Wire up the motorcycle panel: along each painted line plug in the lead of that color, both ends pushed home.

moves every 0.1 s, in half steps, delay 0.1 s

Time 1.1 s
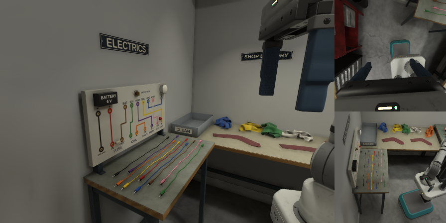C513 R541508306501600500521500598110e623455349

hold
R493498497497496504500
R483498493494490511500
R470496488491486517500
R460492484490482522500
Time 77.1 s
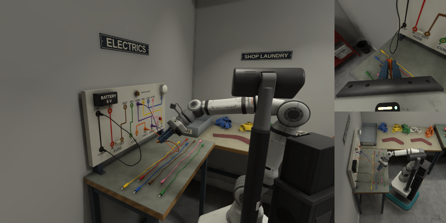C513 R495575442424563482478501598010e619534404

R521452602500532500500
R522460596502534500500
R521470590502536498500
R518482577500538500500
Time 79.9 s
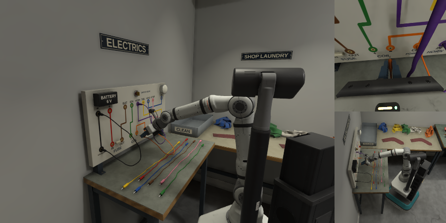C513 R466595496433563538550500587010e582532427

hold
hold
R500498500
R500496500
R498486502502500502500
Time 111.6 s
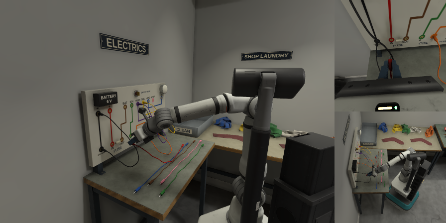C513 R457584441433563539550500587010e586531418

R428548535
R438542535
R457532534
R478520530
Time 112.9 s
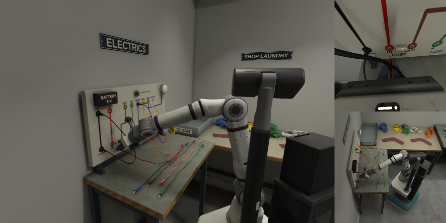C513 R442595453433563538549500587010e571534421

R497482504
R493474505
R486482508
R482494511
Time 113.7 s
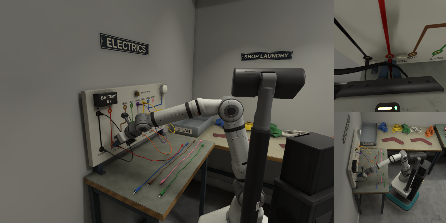C513 R436591456433564538549500587010e566535422

R477502512
R479502512
R482502511
hold
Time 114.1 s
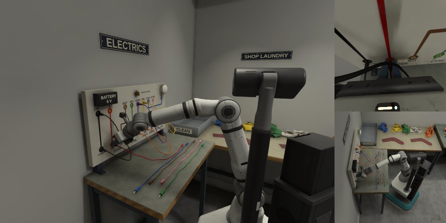C513 R435591457433564538550500587010e564536422

hold
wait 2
R491502504502500502510
R498502502
R500502500
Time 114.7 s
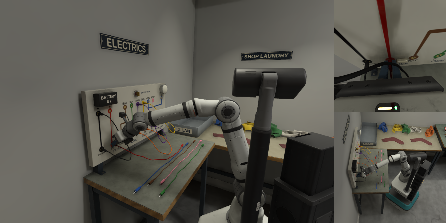C513 R434591457434564538550500587015e564536422

R508498500
R522488494500502502500
R539476487500504500500
R568460476502510500500
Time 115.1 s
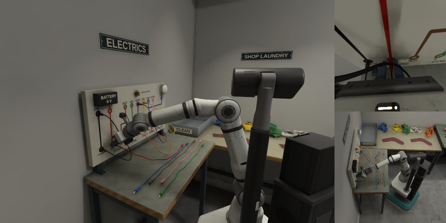C513 R436591456433563538550501587020e568534421

R584456465500516500500
R599458464500522500500
R604466469500528500500
R605476472500530500500
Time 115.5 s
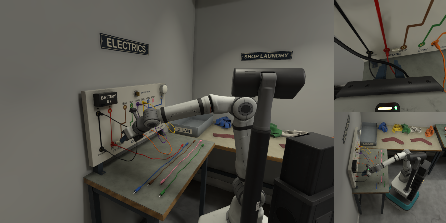C513 R452582450437563545558500581020e581531419

R609482476498532498500
R613490494498534498500
R614500512500536500500
R610508532500534500500
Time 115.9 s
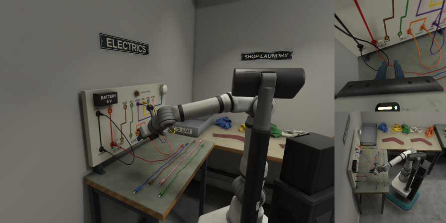C513 R478578446450563560577500564020e601530418

R605514547500532498500
R601520558498532498500
R597522566498532498500
R592524571500530500500
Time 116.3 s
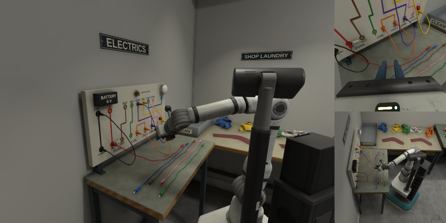C513 R500581456465563569590501544020e613532418

R587524574500528500500
R585524576500526498500
R583526577500526498500
R580528581500528500500
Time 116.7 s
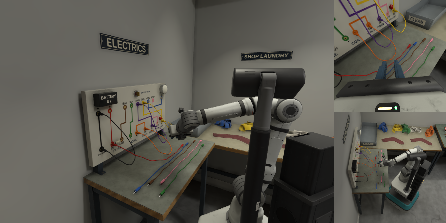C513 R518586471480563575597500526020e622534414

R575528584500528500500
R573528586500528498500
R568528589500528498500
R561530593500530500500
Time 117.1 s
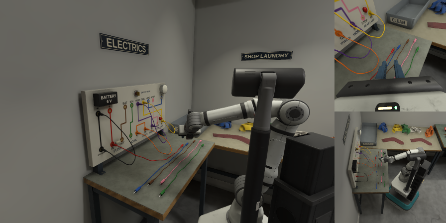C513 R534592489495563577600500506020e619533407

R551534595500532500500
R524532594500534500500
R492528592500536500500
R454522581500536498500
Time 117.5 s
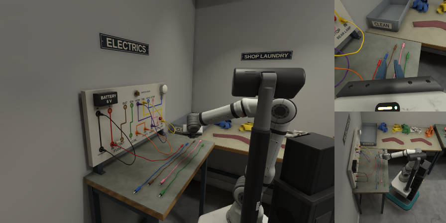C513 R542598508513563576599501483020e603530413

R431516564500534498500
R435508540500524500500
R457502522500514500500
R480498508
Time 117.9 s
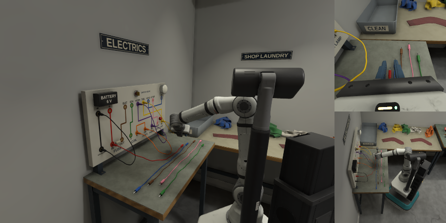C513 R530601520529563572593500462020e583531427

hold
R500500500
hold
R502500498
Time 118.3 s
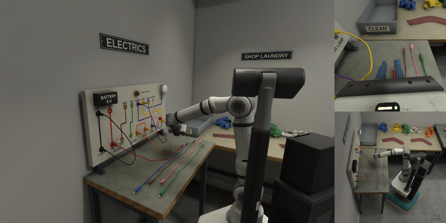C513 R528601520530563571592500461020e582532428

R520500490500498500500
R543500478500494500500
R566498466500490500500
R570498456500488500500
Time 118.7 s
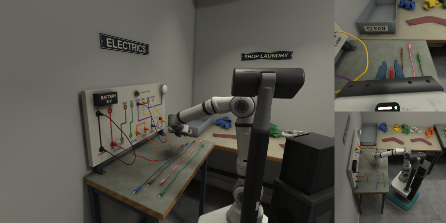C513 R534601517528563572593500464020e591530422

R533506454500490500500
R487516461
R447530488500510500500
R432536513500520500500
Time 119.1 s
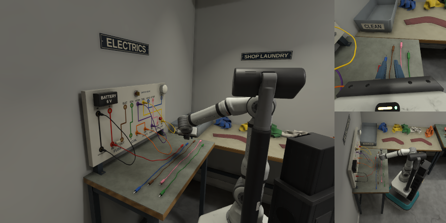C513 R540603509524563574595500470020e597530418

R439532523500520500500
R462518515500514500500
R485506505
hold
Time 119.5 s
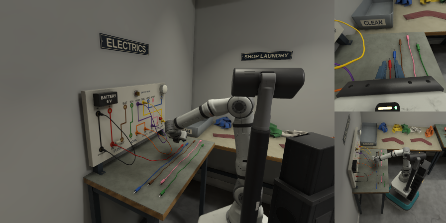C513 R528609512534563570590500457020e580532428

R500498500500500502500
hold
R502504502
R504526513
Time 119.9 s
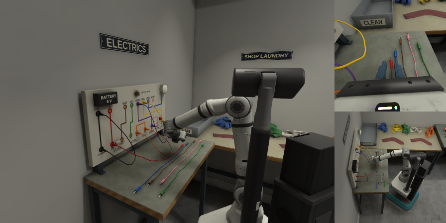C513 R527609512533563570590500457020e580532428

R508548524
R506550520
R502534509
R500518502
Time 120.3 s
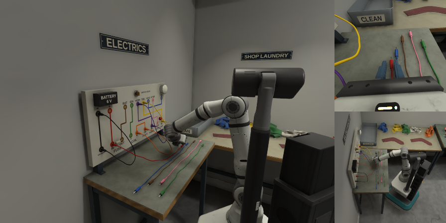C513 R529617516533563570590500457020e576533431

R497508504
R498504502
R498508502
R498508502
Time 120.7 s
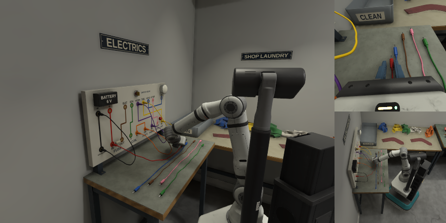C513 R528619516534563570590500457021e575533432

R498508502
hold
hold
R498508502500500502479
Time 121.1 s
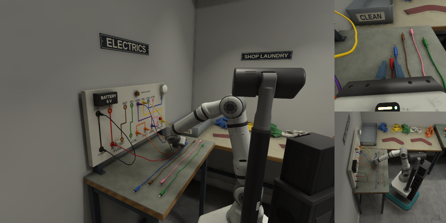C513 R528619516534563570590500457021e575533432

hold
hold
hold
hold
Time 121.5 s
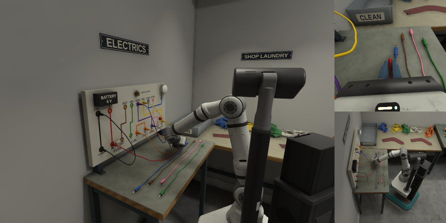C513 R529619516534562570590500456010e575533432

hold
hold
hold
R504490499498498502500
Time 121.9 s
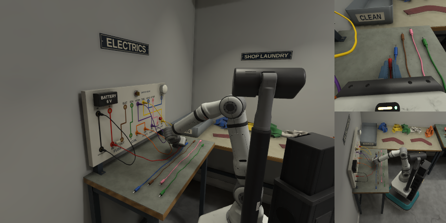C513 R529619516534562570590500456010e575533432

R516474491498494502500
R543460470500484502500
R561454449500474500500
R552446433500466500500
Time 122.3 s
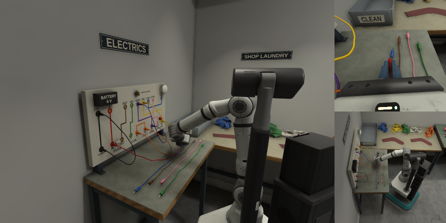C513 R534613512528563572593500464010e583532427

R527440426500464500500
R498432424500464500500
R475426428500466500500
R459424429498468500500
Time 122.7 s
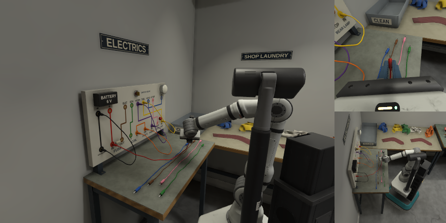C513 R537598495505563578600501493010e613532410

R448426431498468500500
R442428434500468500500
R435430436500468500500
R431430438500468500500
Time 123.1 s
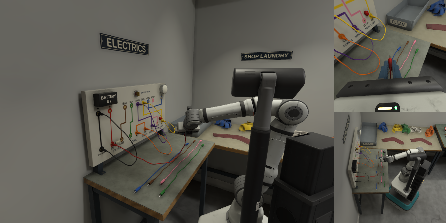C513 R526583480488563577599500516010e622534411

R424432440500468500500
R420436442500468500500
R417438445500466500500
R414440449500466500500
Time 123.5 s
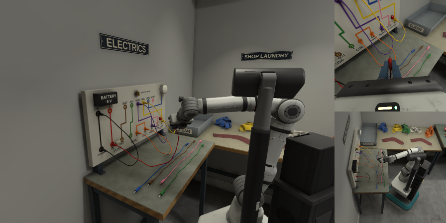C513 R509569468470563572592500539010e620533415

R410442452500466500500
R403446455500468500500
R402450459500468502500
R399456462500466502500
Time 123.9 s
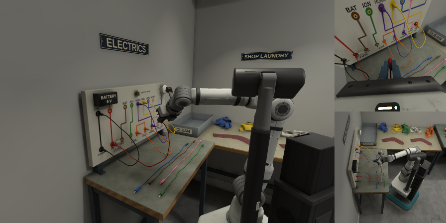C513 R489557458454563562581500559010e609531417

R397462466500466502500
R392468467500466500500
R390474470500468500500
R390482477500468502500
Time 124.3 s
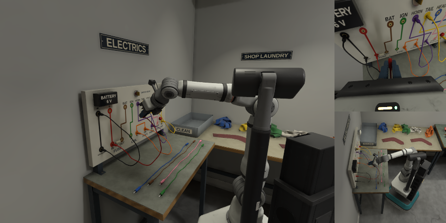C513 R467550451441564549564500577010e593530418

R391488483502472502500
R411494495502478502500
R435498502500486500500
R462498507
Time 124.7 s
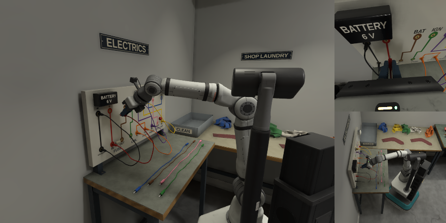C513 R448549450433563539550500586010e578532419

R478500506
R491500504
hold
hold
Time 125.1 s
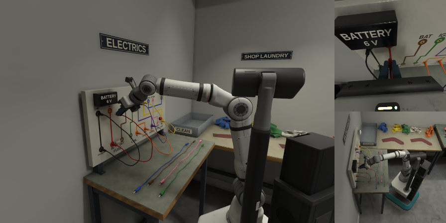C513 R445549451433563539550500587010e575533420

hold
hold
R488490508502498502500
R475482515
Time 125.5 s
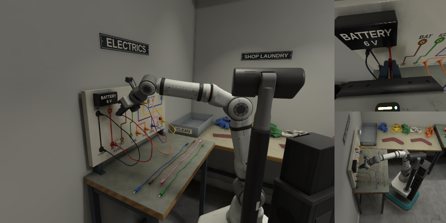C513 R444548451432563539550500587010e574533420

R472484517
R477494514
R481496513
R480500510
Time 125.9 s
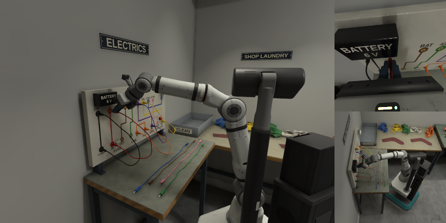C513 R439546454432563538549500587010e568534421

R480500510
R480500510
R479502514
R479504514
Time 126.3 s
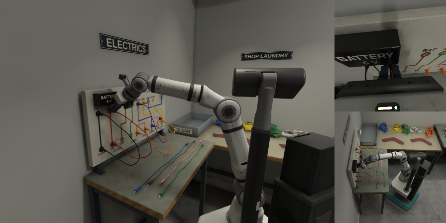C513 R436546456433563538549500587010e564536422

R477504514
hold
hold
hold
R493504505501500504510
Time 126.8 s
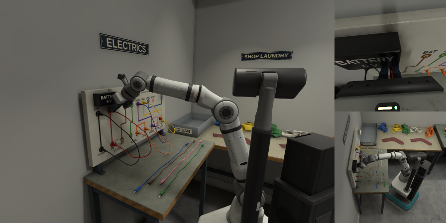C513 R435546456433564538549500587010e562536423

R498504502
R500502502
R504498499
R518488489
